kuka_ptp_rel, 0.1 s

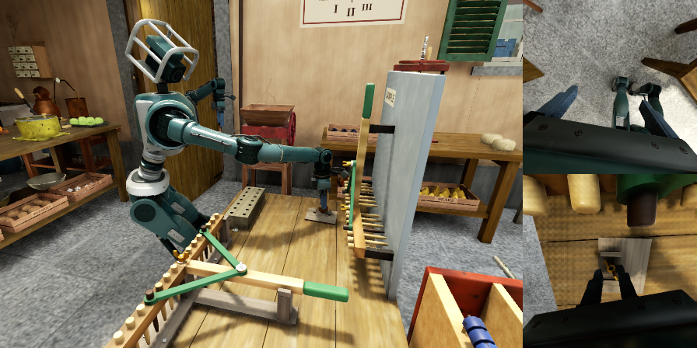R joints 75 39 -84 49 -100 75 -149, 609 -387 47, 9 -4 -99, -35 -94 0, 26. L joints 92 74 -65 133 110 -109 63, 298 280 278, 0 0 -100, 0 -100 0, 110. Torso joints 336. Base. Camera 93 -1266 571, 26 89 -37, 96 -28 -1

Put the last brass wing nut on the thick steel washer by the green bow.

R: PTP_REL {A1 -0.54, A2 -0.48, A3 -0.04, A4 -0.97, A5 0.03, A6 -0.66, A7 -0.45}
